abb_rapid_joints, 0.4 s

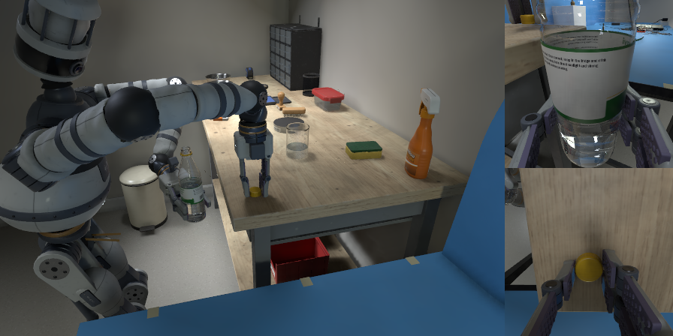R joints 134 34 56 81 119 81 -53, 469 -222 927, 0 0 -100, 100 0 0, 30. L joints 108 11 42 125 -40 57 131, 318 -129 841, 40 -89 -21, -91 -41 -1, 59. Torso joints 428. Camera 317 -929 1352, 18 87 -45, 98 -22 -3
T_ROB_R: MoveAbsJ [134.0,33.8,56.3,80.9,118.5,81.4,-53.3], vmax, fine, tool0;
T_ROB_R: g_MoveTo 30.0;
T_ROB_L: MoveAbsJ [108.4,10.8,41.9,125.4,-40.1,56.5,131.2], vmax, fine, tool0;
T_ROB_L: g_MoveTo 58.9;
Set_torso [427.9];

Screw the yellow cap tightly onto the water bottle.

T_ROB_R: MoveAbsJ [141.2,34.4,63.1,85.8,122.0,90.6,-69.4], vmax, fine, tool0;
T_ROB_R: g_MoveTo 0.0;
T_ROB_L: MoveAbsJ [108.4,10.9,41.9,125.4,-40.1,56.5,131.3], vmax, fine, tool0;
T_ROB_L: g_MoveTo 49.7;
